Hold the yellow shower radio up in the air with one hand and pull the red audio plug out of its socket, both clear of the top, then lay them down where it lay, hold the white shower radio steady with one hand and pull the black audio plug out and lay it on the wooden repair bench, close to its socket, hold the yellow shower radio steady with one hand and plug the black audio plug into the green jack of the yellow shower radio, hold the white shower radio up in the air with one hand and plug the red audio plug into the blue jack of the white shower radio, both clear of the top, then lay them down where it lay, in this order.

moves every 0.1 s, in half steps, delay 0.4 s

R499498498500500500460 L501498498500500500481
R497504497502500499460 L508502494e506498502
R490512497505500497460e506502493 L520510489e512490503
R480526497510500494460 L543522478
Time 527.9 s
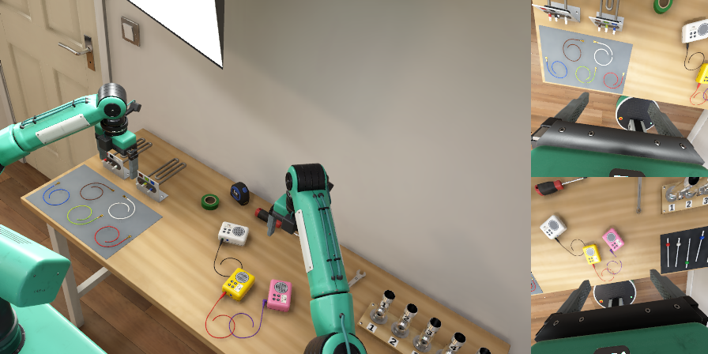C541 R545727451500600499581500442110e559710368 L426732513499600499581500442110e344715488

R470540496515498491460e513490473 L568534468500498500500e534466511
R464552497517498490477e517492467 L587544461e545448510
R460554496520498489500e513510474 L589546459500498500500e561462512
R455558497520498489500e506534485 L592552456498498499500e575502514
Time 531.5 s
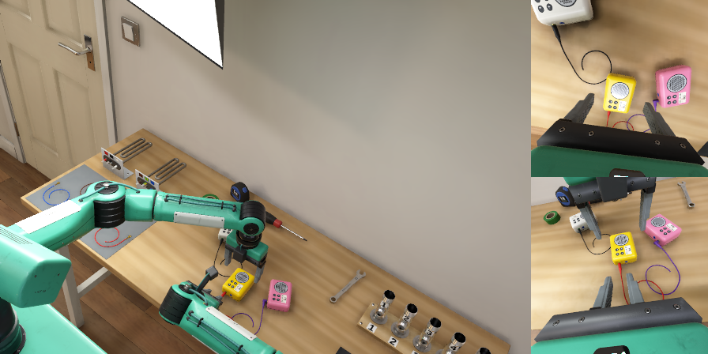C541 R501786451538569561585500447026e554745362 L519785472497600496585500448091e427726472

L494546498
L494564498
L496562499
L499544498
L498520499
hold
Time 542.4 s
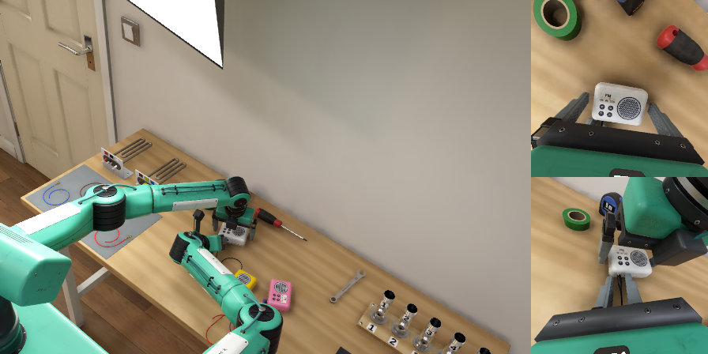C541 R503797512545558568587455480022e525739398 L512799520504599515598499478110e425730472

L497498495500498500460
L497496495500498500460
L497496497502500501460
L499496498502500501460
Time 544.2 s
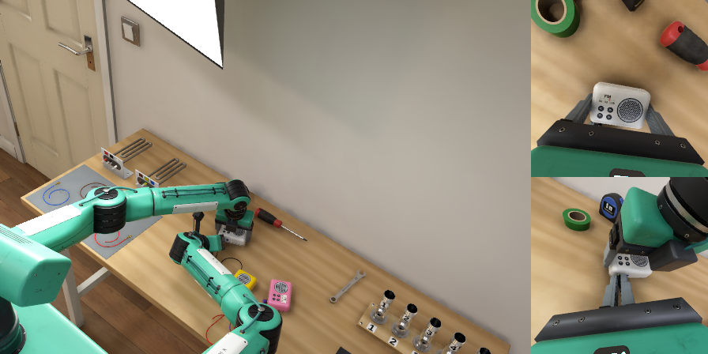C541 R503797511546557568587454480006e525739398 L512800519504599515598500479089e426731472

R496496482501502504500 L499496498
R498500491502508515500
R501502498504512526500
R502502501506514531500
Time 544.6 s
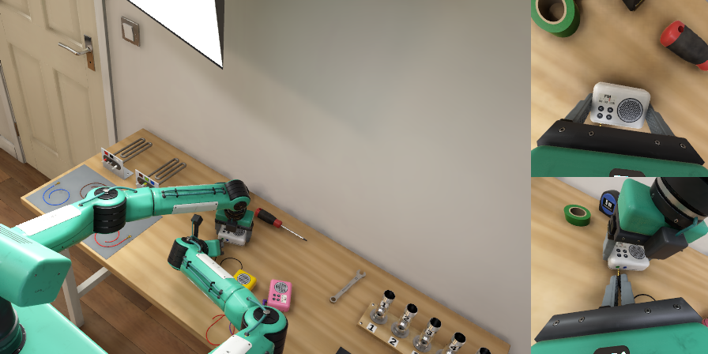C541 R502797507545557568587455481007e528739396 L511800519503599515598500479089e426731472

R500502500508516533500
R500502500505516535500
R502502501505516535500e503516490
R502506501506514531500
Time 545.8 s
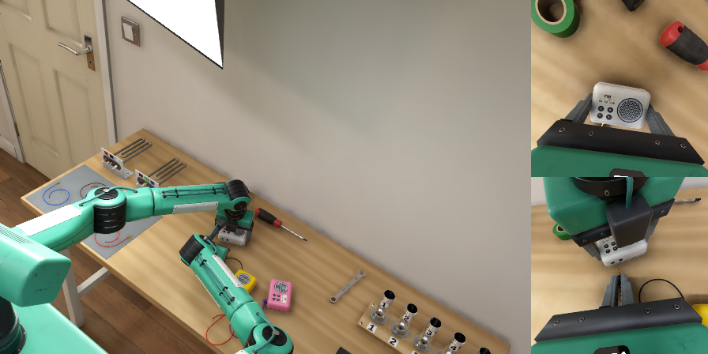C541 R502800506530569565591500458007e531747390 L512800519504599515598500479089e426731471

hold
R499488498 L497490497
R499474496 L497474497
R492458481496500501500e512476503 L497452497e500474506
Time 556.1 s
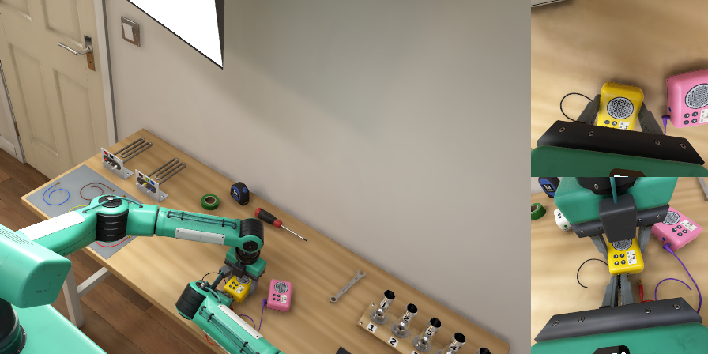C541 R509797460536572560586500448006e553748362 L519800471497600496585500448064e428735469

R494480490 L498482499e504486501
R493466478 L496464499
R500466452502500499500 L497440497
R508472432503502497500 L497430497
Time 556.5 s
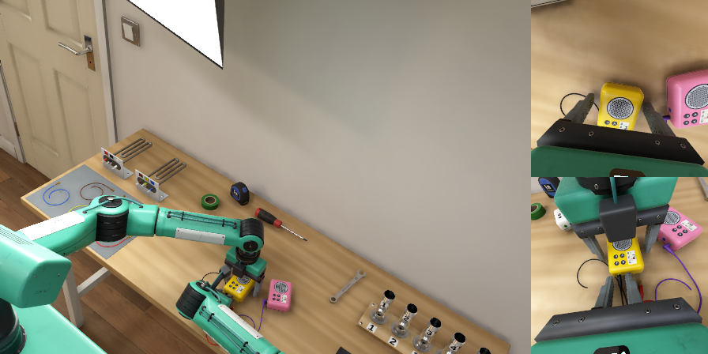C541 R509797460536572560586500448022e553748362 L520800471497600495585500448091e428735469

R512482431503502497500 L499438498
R507490448 L499460498
R503498472501500498500 L498482499
Re505494495
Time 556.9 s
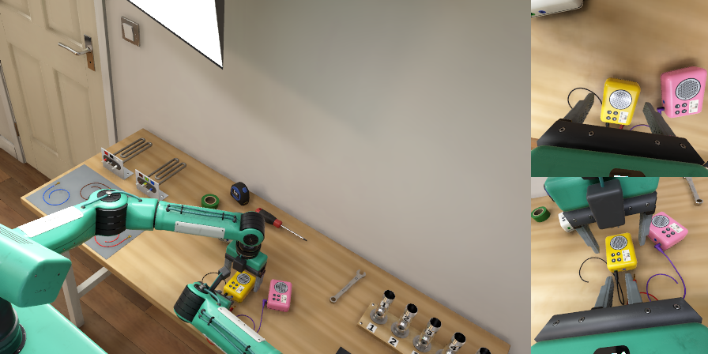C541 R508792455536571560586500448022e556746359 L519794471497600496585500448091e427731470

hold
hold
hold
hold
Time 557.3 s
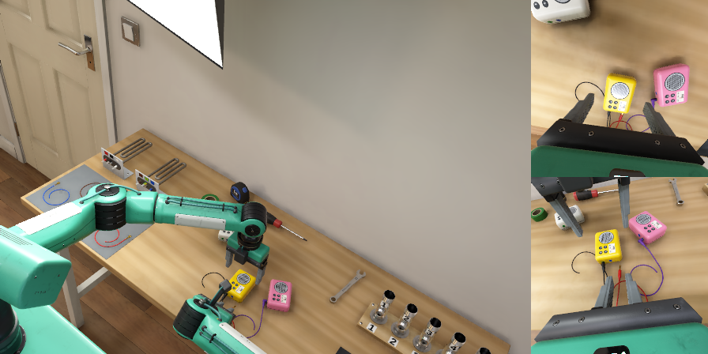C541 R510790444538570561585500448022e559746351 L520785471497600496585500448091e427727471

R498498499
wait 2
R502508509499506502500
R508520519497514503500
R513536528495520505500
R514544533493522504500
R511538521495516505500
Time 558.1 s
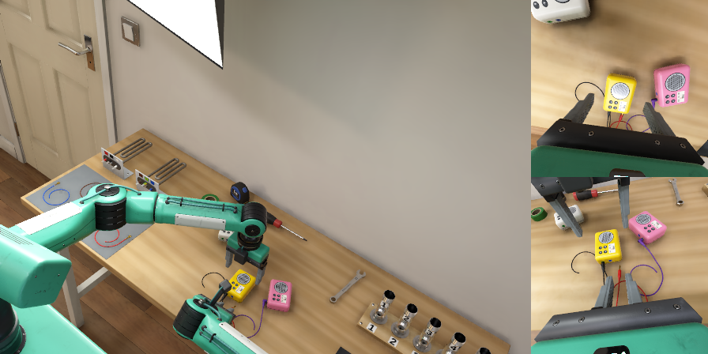C541 R510790444538570561585500448022e559745351 L519785471497600496585500448091e427727471

R504524509e491506512
R500510500500502500500
hold
hold
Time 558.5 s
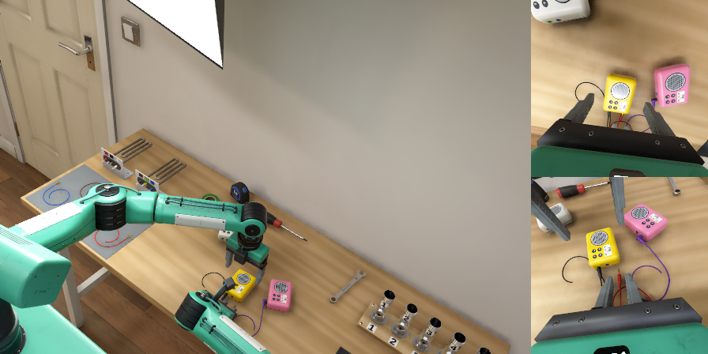C541 R513797450543573553578500437022e555749356 L519785471497600496585500448091e427727471

R498498499500500500478
hold
R498498499
hold
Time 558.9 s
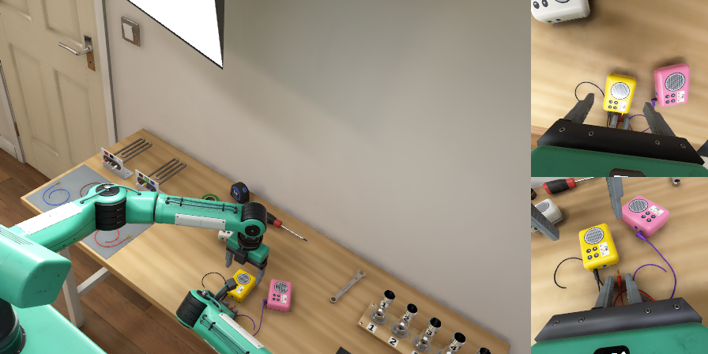C541 R514801451544574551576500435022e554750358 L519785471497600496585500448091e427727471

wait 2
R495474497 L495496511502498499519
R491452496499498498500 L493496527502494499500
R482440512498494491500 L488496553505490497500
R474444535496488484500 L484498575509486496500
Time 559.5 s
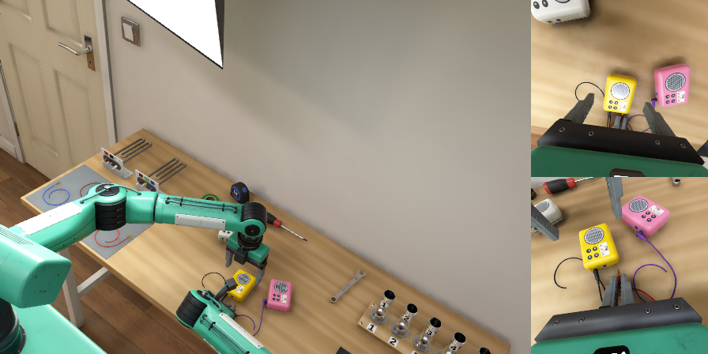C541 R514801451544574551576500435007e554750358 L519785471497600496585500448091e427727471

R470462568494482476500e472468575 L480498590512484495500e486488513
R468480591494476469500e458468588 L479498594512482495500e489486510
R467490601492472467500e452470587 L482496592510482494500
R470490600490470466500e450470580 L482496592512482495500
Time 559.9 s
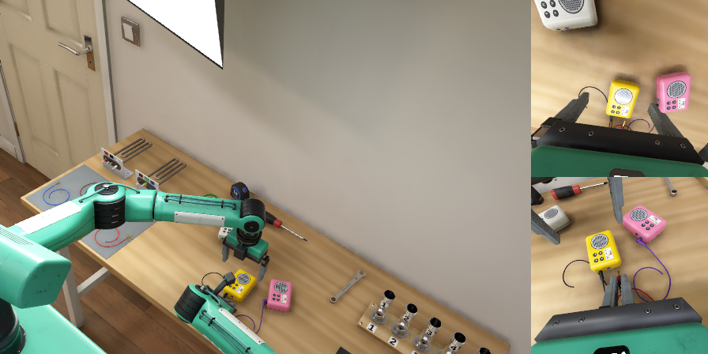C541 R512793451544573551577498436007e555748360 L519785476498600497587500451110e426727472

R479490594493472465500e453470570 L482496592512482495500
R487490588493472465500e458468559 L481496588511482497500
R495490581493472465500e462470550 L484496576509484496500
R499490576492472467500e466472541 L488496563509488496500
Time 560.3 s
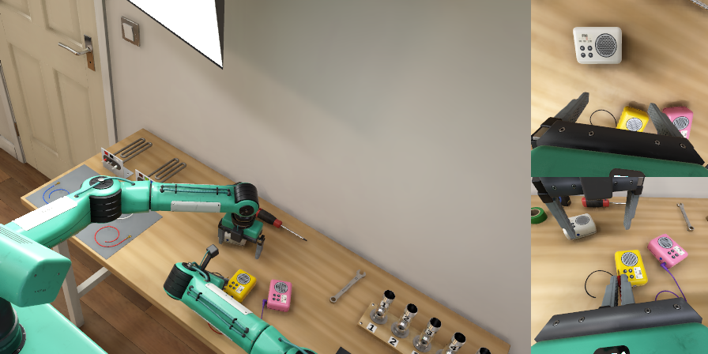C541 R506788469550567555584479450007e547741377 L516785496501600505593501462110e423724475

R500492562493476473500e471480532 L492496539507492498500
R500494546495482480500e477486523 L494496515
R500496523499490489500 L498496501
hold
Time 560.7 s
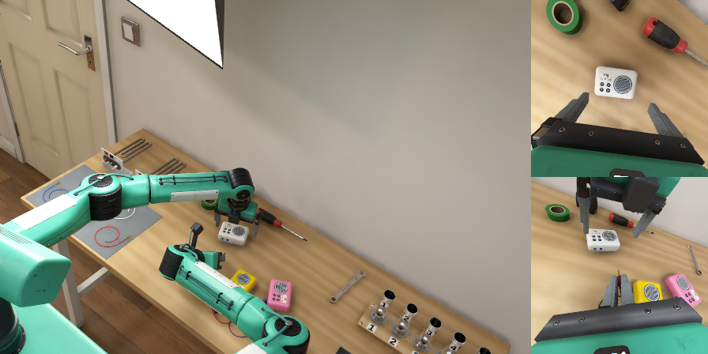C541 R504787486554559560584458467007e538734390 L513785512503599511596500473110e423723475

R500498500
R501498498500500500500
hold
R499498498
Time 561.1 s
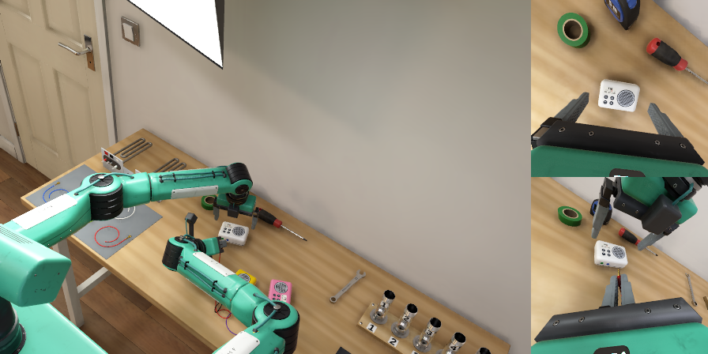C541 R504786498554552566579442482007e534731395 L512785520504599515598500478110e423722475

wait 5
L499498496
R501498496
hold
hold
hold
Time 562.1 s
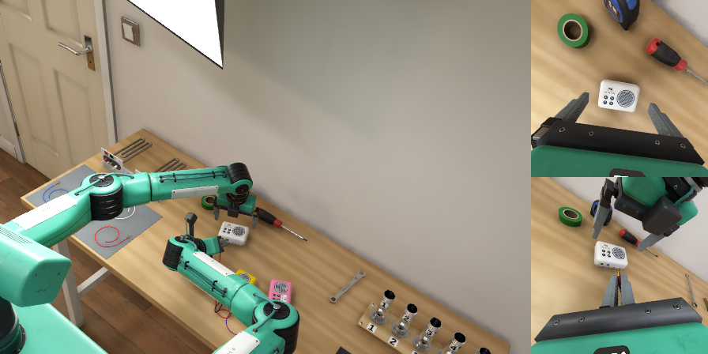C541 R504785498554552566579441482007e534731395 L512785520504599515598500478110e424722475

L497514497
L497532497
L497556497
L499566498
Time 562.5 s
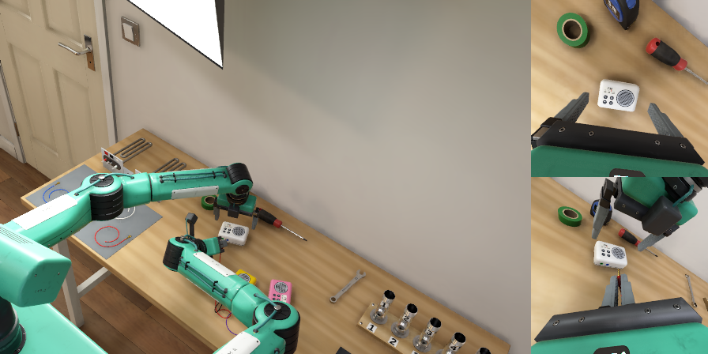C541 R504785498554552566579441482007e534731395 L512785520504599515597500478110e424722475

L499558498
L499536496
L497514497
hold
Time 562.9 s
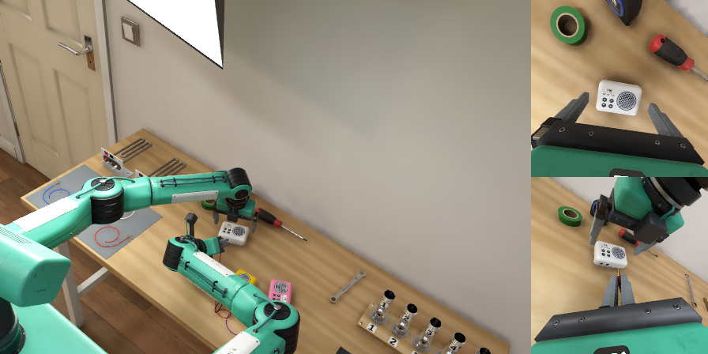C541 R504785498554552566579441482007e534731395 L512789520504599515598500478110e424726474

hold
hold
L499498498502500501460
L499498498502500501460
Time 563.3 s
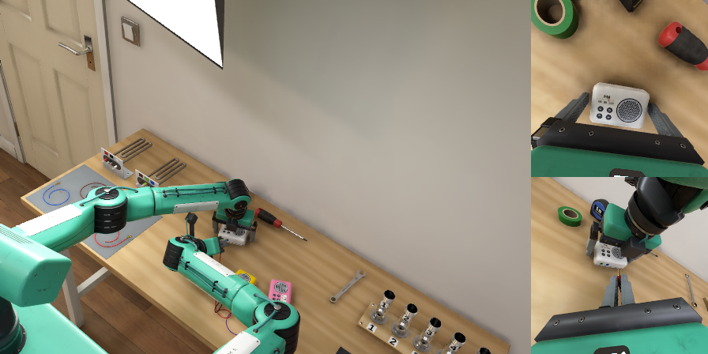C541 R504785498554552566579441482007e534731395 L512800520504599515598500478110e426731471

L499496498500500500460
L497496497500500500490
L497496497500500500490
L497496497500500500490
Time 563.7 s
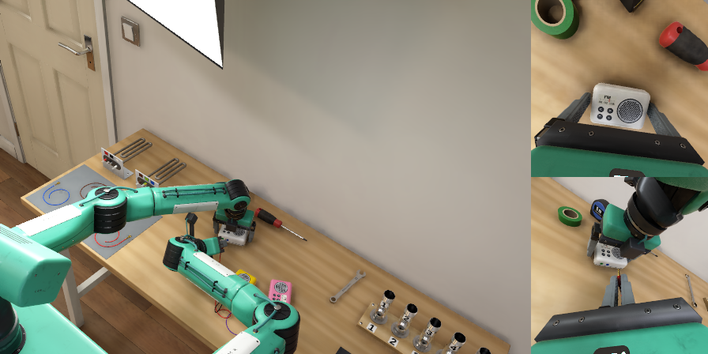C541 R504785498554552566579441482007e534731395 L512801520503599516598500478093e426731471

hold
L499496496
hold
hold
hold
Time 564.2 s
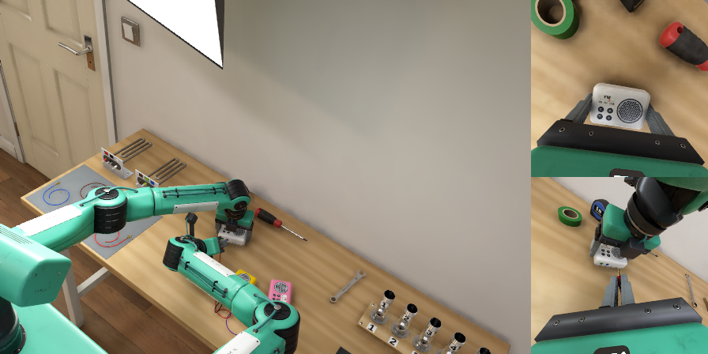C541 R504785498554552566579441482007e534731395 L512801520503599515598500478089e426731471

R499492504 L497480497
R501488513 L497462497
R502480523 L499436498
R505476528 L499424498e498460508
R506476524 L499428498
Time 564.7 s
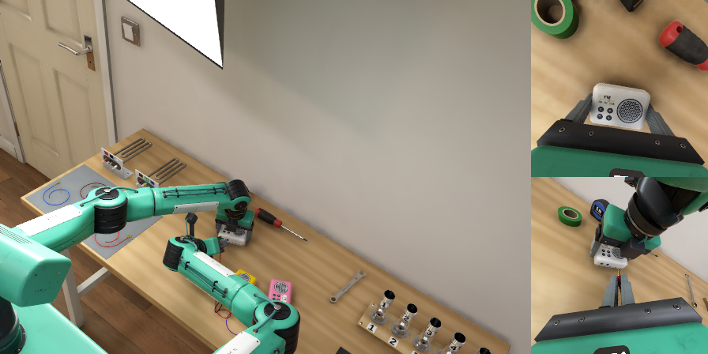C541 R504785498554552566579441482007e534731395 L512800520503599515598500478089e426731471

R504484516 L497450497
R500492506 L497474495
R499496502
hold
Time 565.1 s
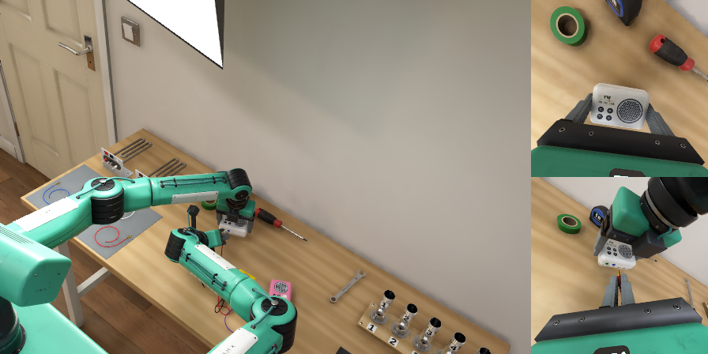C541 R505782504554552566579441482007e532729397 L512788520504599516597500478089e424725474

hold
hold
hold
hold
R499496502498500499500
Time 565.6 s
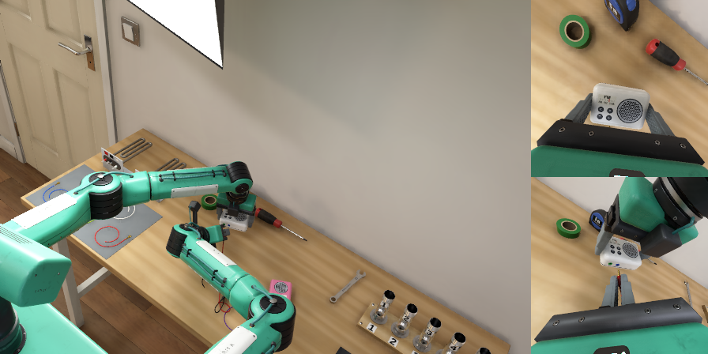C541 R506780505554552566579441482007e531728397 L511783520503599515598500478089e423722475

R500496506
R499496510
R501496513
R504496518
R505498522
R504498524e482496512
R505498522
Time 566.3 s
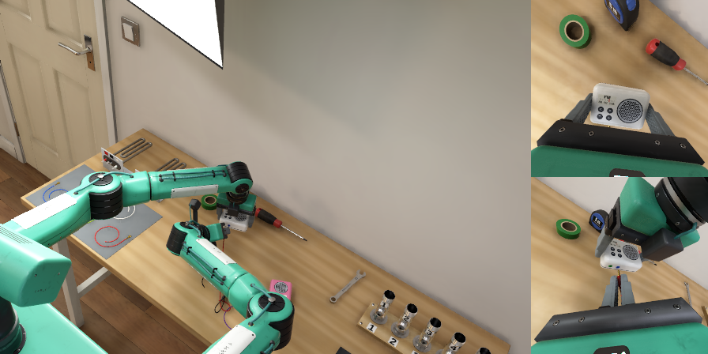C541 R506780507554553566579441483007e530728398 L512783520503599515598500478089e423722475

R506496518
R505496512
R504496501
R502496494
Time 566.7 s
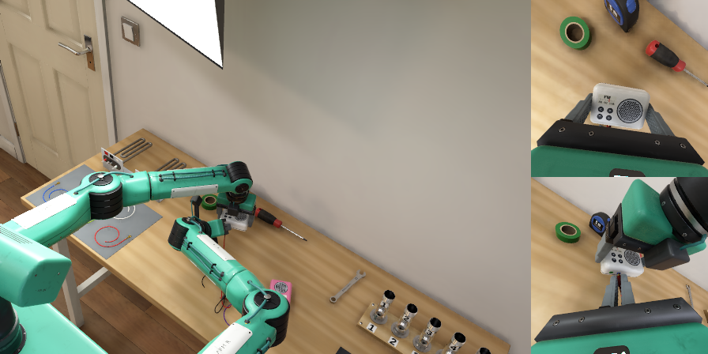C541 R506780511554553565579441483007e528728400 L511783521504599516598500478089e423722475

R501496490
R500496492
R500498494
L499498498
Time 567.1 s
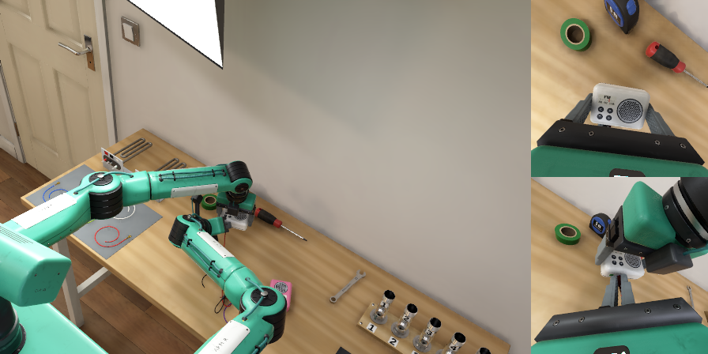C541 R507780512554553565579441483007e527728401 L511783521504599516597500478089e423722475

hold
hold
R499496496500500500515
hold
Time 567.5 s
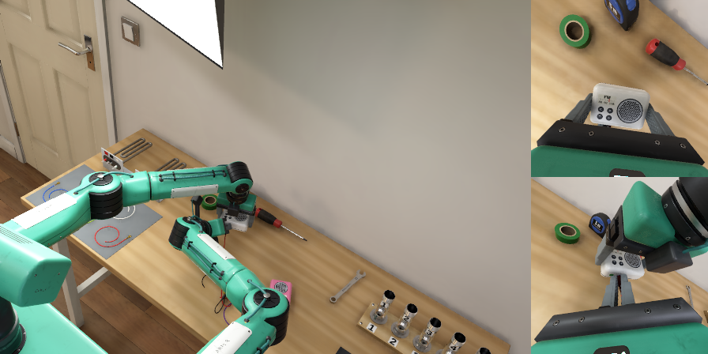C541 R507780511554553566579441483007e528728400 L512783520503599515598500478089e423722475

R499496498
hold
R497496495
R486486476
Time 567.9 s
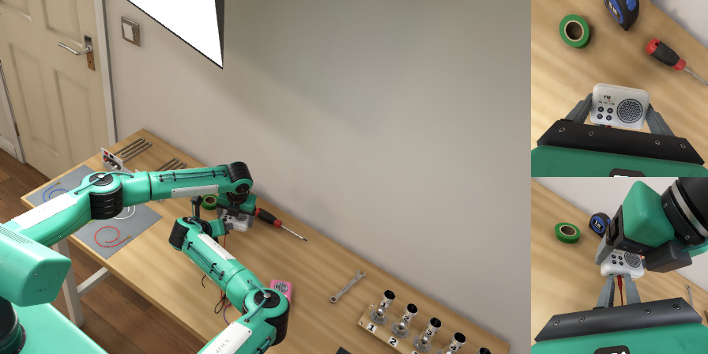C541 R507780511554553566579441483022e528728400 L512783520503599515598500478089e423722475

R473476452 L499502498
R468476423e533490478 L499520496
R471484406e538490473 L499544496
R480492410 L499566498
R485498430 L499574498
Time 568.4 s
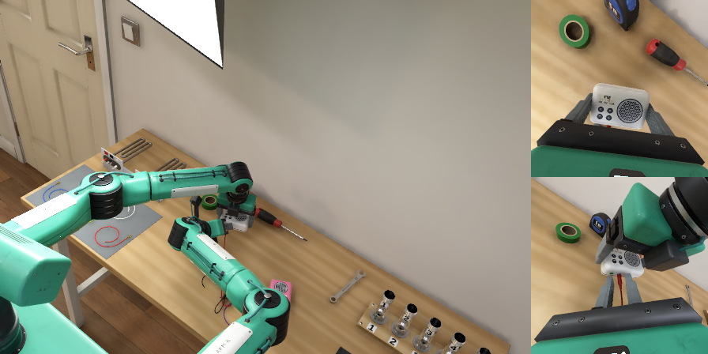C541 R506779509554553566579441483022e529727400 L512784520503599515598500478089e423722475

R492500461 L499556498
R494500484 L499530498
L497508497
R499498498
